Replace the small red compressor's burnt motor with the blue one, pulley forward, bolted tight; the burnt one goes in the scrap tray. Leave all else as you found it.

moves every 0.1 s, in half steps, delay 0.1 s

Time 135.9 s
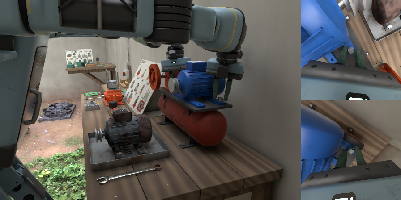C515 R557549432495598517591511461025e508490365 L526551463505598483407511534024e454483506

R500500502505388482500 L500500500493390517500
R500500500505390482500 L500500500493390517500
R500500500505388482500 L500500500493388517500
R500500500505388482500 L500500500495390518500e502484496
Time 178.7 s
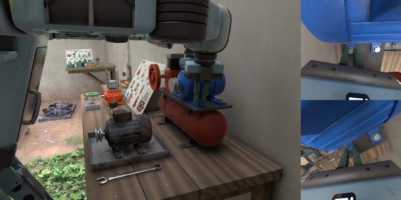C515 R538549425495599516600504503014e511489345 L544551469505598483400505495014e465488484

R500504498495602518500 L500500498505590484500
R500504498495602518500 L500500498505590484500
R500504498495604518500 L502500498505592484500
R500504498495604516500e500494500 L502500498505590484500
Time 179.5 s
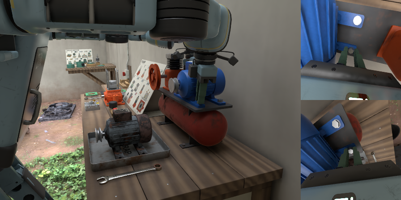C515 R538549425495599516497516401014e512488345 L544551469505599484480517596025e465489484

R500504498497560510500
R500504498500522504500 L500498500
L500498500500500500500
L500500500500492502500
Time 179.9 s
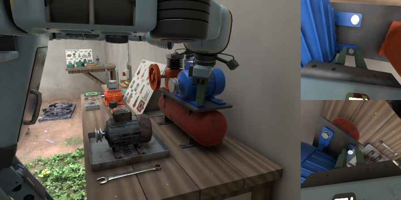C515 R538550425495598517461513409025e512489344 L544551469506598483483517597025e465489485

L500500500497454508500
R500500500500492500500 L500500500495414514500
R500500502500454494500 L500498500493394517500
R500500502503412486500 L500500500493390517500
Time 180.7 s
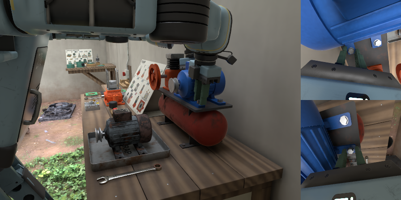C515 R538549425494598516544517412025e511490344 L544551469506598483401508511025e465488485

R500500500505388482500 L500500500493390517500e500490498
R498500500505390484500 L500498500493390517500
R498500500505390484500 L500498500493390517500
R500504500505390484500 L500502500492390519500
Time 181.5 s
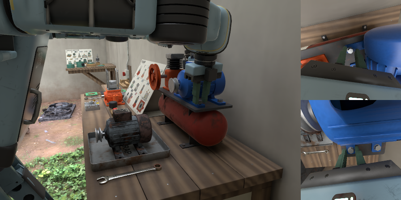C515 R538549425495599516585496553025e511490345 L544551469505599484498484401025e465487484

R500500500505388484500 L500500500492388519500
R500500500505390484500 L500500500493390517500
R500500500507390483500 L500500500493388517500
R500500500507390483500 L500500500495396518475
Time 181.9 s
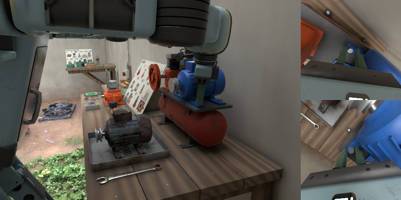C515 R538549425494599516517485597025e511491345 L544551469506598483573484433025e465486484

R500500500505390484500 L500500500497436512500
R500500500503398484500
R500502500503434490500
hold
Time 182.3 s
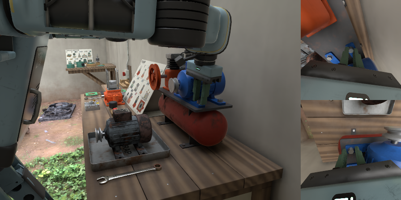C515 R538549425495599516444484581025e511491345 L544551469505599484594490467014e465486483

hold
R500500500500500500475
hold
hold
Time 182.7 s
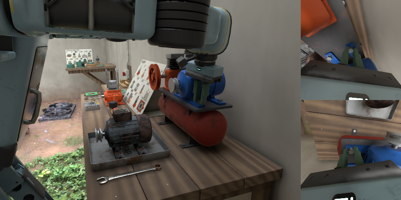C515 R538549425494599516440484578017e511492344 L544551469505599484594490467014e465486483

L502500498498500498500
hold
hold
R498500500499546508500e502494498 L502500498503546492500
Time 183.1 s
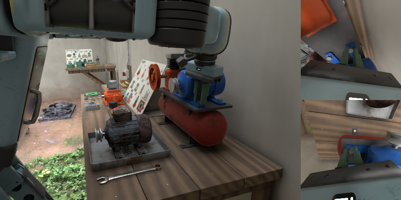C515 R538549425495599515440485578017e511491345 L544551469505599484594490467014e465486483

R498500500497592514500 L502500498505592484500
R500500500497610518500 L502500498506610480500
R500500500497610518500 L502500498506612480500
R500500500499610516500 L502500498506612480500
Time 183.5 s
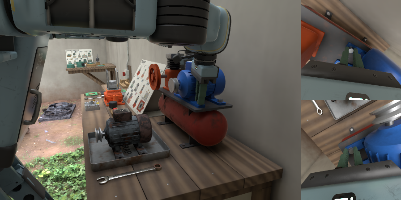C515 R538549425495599515490485598017e511490345 L544551469504599484563485424014e465487483

R500502498497612516500 L502500498506612480500
R500502498497610518500 L502500498506610480500
R500502498497610518500e500494498 L502502498506610480500
R500502498495612518500 L502502498505610482500
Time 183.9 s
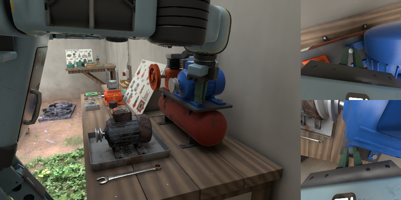C515 R538549425495598517574493566014e511491345 L544551469505599484473486405014e465487484

R500502498493610517500 L502502498505610482500
R500502496495610518500 L502502498506610480500
R500502496495610518500 L502502498506610480500
R500502496494610520500 L502502496507610483500
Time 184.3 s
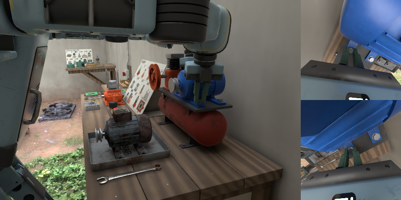C515 R538549425496598517599506491014e511490344 L544551469505598483411497455014e465488484

R498502498494612520500 L502500498507610483500
R498502498494612520500 L502500498508612481500
R498502498494612520500e500494502 L502500498506612480500
R498502498494612520500 L502500496506612480500
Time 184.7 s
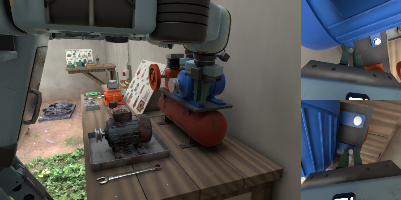C515 R538549425496599516559516421014e511490344 L544551469505599484407510535014e465488483

R498502498494612520500 L502500496506610480500
R498502498496610520500 L502500496506610480500
R498502498497604518511 L502500498506604480511
R498502498497564512500 L502500498503566488500
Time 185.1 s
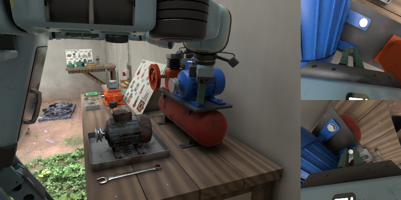C515 R538549425495599516479515403014e511489345 L544551469505599484464516592014e465489483

R498502500500522504500
hold
hold
hold
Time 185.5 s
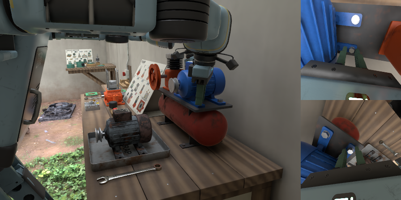C515 R538550425495599516461513409025e511489344 L544551469505599484483517597025e465489483

R502500500500492500500 L500502500500492500500
R502500500502454494500 L500502500498454506500
R500500500505414486500 L500500500493414513500
R500498500505394482500 L500500500493394517500
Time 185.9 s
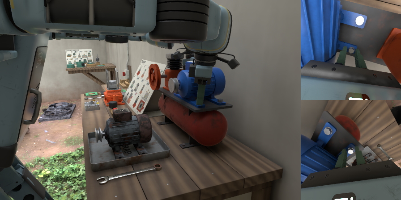C515 R538549425494598516483515403025e511489345 L544551469506599484460517590025e465489484

R500498500505390482500e500494500 L500500500492390519500
R500500500505388484500 L500500498493390517500
R500500500505388484500 L500500500493388517500
R498500500505388482500 L500502502493388517500
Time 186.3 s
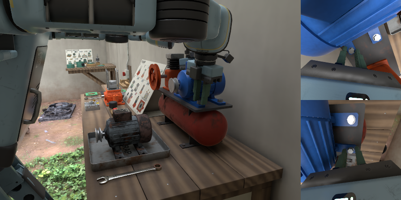C515 R538549425494599516561516423025e511489345 L544551469506598484406511532025e465489484

R500498500505388482500 L500500500492388519500e500492500
R500498500505390484500 L498500498493390517500
R500498500505390484500 L500500498493390517500
R500498500505390482500 L500500502493390517500
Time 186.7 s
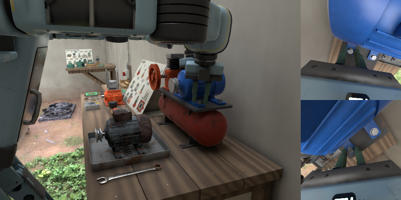C515 R538549425494599516600507494025e511490345 L544551469506598484413497452025e465488485

R500502500505388482500 L500500500492390519500
R500502500505390484500 L500500500493390517500
R500500500505390484500 L500500500493390517500
R500500500505388484500 L500500502493390517500
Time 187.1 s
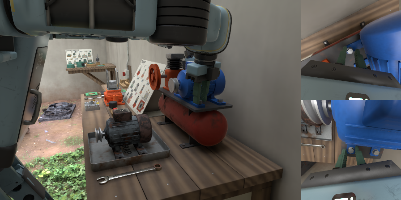C515 R538549425495599516572493569025e511491344 L544551469506598483477485404025e465487484

R500500500505388482500e500494500 L500500500492390519500
R500500500505388482500 L500500498492388519500
R500498500505390484500 L500500498494390520500
R498502500505390484500 L500502500495390518500
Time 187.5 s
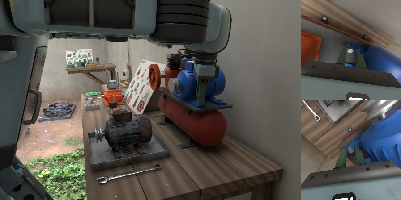C515 R538549425495599516496484599025e511490344 L544551469505598483557483420025e465487484

R500500500505396484500 L500500500495396516500
R500500500503436490500 L500500502495436510500
L500500500498476504500
R500500500500496500500
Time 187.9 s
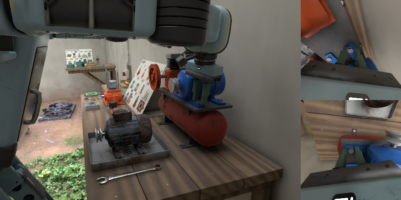C515 R538549425495599516440484578025e511491344 L544551469506598484594489467025e465486484

R502500500500500500475 L500500500500500500475
hold
R500500500
hold
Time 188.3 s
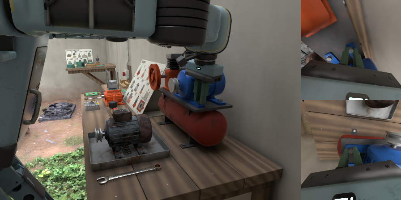C515 R538549425495599516440484578014e511491345 L544551469506599484594489467014e465486484

hold
hold
R500500500499546508500 L502500498503546492500
R500500500497592514500 L502500498505592484500
R500500500495610518500 L502500498506610480500
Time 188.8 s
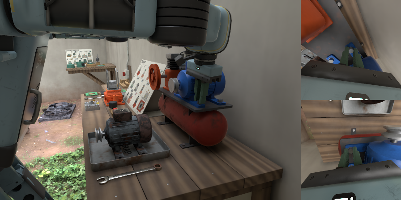C515 R538549425495599516460483590014e511491344 L544551469505599484583487446014e465487483

R500500500495610518500 L502500498506610480500
R500500500497610518500e500494498 L502500498506612480500
R500500498497612518500 L502500498506612480500
R500500498495610518500 L502500498506610480500
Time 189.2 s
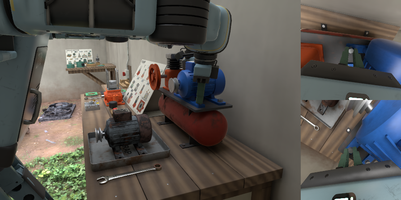C515 R538549425495599516531487594014e511490345 L544551469505599484525484405014e465487483

R500500498495610516500 L502500498504610480500
R500502498495612516500 L502500498503610482500
R500502498495612518500 L502500498505612482500
R500502498495610518500 L502500496506610480500
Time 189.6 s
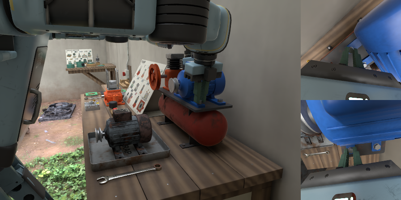C515 R538549425495598517595499531014e511490344 L544551469505599484437490423014e465488484

R500500498494612520500e502492502 L502500496506612480500
R500500498494610520500 L502500496508612481500
R500500498494610520500 L502500496508610481500
R498500498495612518500 L502500496506610480500
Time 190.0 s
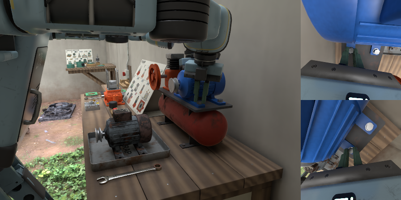C515 R538549425495598517587513452014e511489344 L544551469505599484400504495014e465489484

R498500498495612518500 L502500496506612480500
R498500498494612520500 L500500496508612481500
R498500498494610520500 L502500496506610480500
R498500498495610518500 L500500496506612480500
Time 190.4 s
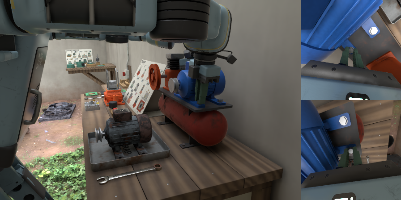C515 R538549425495599516520517404014e511489344 L544551469505599484430515570014e465489484

R498500500495602516511 L500500496505604482511
R498500500497566512500e500494500 L500500498503564488500
R500500500 L500502498500524496500
L502500502
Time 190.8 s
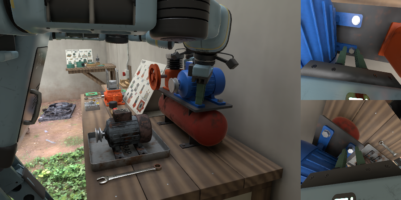C515 R538549425495599516462513408025e512488345 L544551469505599484481517597025e465489484

hold
R500500500500500500500 L500500500
R500500500500492498500 L500500500500492500500
R500500500503454492500 L500500500498454506500
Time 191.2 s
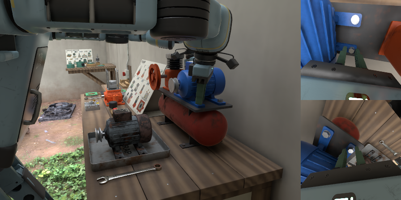C515 R538549425494599516461513409025e512488345 L544551469505599484482517597025e465489484

R500500500505412486500 L500500500495414514500e500492500
R500500500505392484500 L500500500493394517500
R500500500505390484500 L500500500493390517500
R500500500505390484500 L500502500492388519500
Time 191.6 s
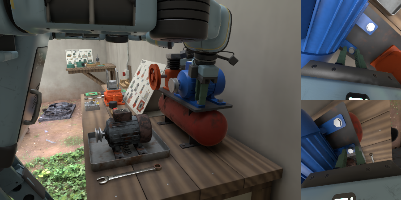C515 R538549425494599516525517405025e511489345 L544551469506598484427515567025e465488484

R500500500505390482500 L500500502493388517500
R500500500505390482500 L500500500493390517500
R500500500505388482500 L500500502493390517500
R500500500505388484500 L500500498493390517500
